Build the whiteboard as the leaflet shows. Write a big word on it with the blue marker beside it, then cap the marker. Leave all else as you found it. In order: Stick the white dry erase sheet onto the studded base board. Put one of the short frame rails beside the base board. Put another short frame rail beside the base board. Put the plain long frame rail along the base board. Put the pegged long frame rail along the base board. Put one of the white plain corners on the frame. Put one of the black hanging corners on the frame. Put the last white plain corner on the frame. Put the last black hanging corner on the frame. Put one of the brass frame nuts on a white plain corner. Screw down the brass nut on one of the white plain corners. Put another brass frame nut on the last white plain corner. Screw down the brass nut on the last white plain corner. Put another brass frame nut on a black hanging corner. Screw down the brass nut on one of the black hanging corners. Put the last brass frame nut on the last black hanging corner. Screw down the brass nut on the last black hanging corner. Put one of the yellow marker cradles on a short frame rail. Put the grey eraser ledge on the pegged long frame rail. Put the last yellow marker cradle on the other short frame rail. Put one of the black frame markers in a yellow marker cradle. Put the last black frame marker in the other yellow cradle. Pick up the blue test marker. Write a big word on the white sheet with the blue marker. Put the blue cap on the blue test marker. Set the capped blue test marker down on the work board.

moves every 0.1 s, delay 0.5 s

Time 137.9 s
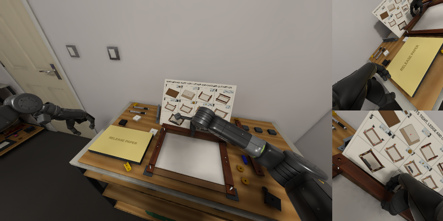C536 R535615358500600503522498598025t515526624i523567625m506567626r490543556l478542551e594585288 L398597344500600500439500421040t515481624i524426626m507426626r490460566l479461560e365558251 E500530

R501502499
Rt500514496
R501500499
hold
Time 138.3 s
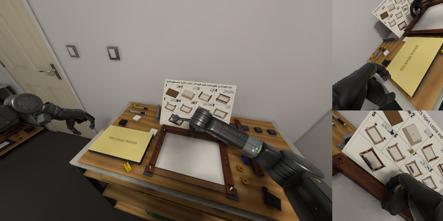C536 R535617358504600503522496598025t515527624i523567625m506567626r490543556l478542551e593585289 L398597344500600500439500421040t515481624i524426626m507426626r490460566l479461560e365558251 E500530

hold
hold
R501503500498500500500t500516496m500492497
R501506500497500501500
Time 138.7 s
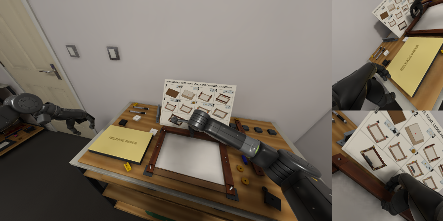C536 R535618358507600503522496597025t515526624i523567625m506567626r490543556l478542551e592585289 L398597344500600500439500421040t515481624i524426626m507426626r490460566l479461560e365558251 E500530

R501507500
R501505500
hold
Rt500515496m500493497
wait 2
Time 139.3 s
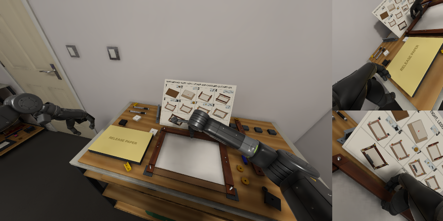C536 R535621359506600500522499598025t515526624i523567625m507566626r490543556l478542551e591586289 L398597344500600500439500421040t515481624i524426626m507426626r490460566l479461560e365558251 E500530

Rt500507498i500497499m500497499
Rt500501500i500501500m499500500
Rt500499500m500501500
Rt500499500i500502500m500502500
R501500499t500498500i500502500m500502500
Rt500498500i500503500m500503500
Rt500494500i500505500m500507500r500498503l500499501
Rt500494500m500506500r500497504l501498505
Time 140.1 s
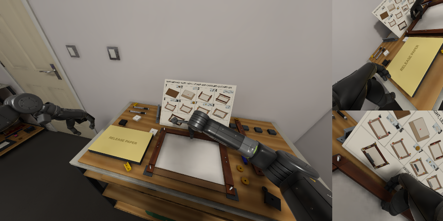C536 R535621359506600500522499598028t515525624i523567625m506567626r490543556l478542551e591586289 L398597344500600500439500421040t515481624i524426626m507426626r490460566l479461560e365558252 E500530

Rt501494500m500504500r500498506l500499504
Rt501495500l500499503
R501497499i500501500l500500502
R501492499r500500502
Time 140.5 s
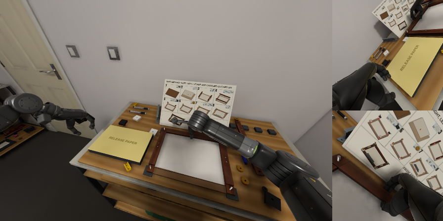C536 R535621359506600500522499598033t514523624i523571625m507571626r490543557l478542551e591586289 L398597344500600500439500421040t515481624i524426626m507426626r490460566l479461560e365558252 E500530

R503483499500498500500t500501500r500500502l500500502
R507474498500496500500t500503500r500500502
R514471497500493501500t500501500i500502500m500502499r500500502l500500502
R522473496501488501500r500500502
